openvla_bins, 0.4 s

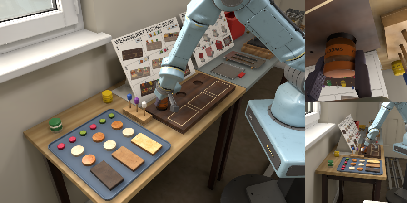R 23 5 1021, -24 59 77, -78 35 -51, 42. Camera 647, 0 -82 -57

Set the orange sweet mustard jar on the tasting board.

128 137 134 128 128 128 121
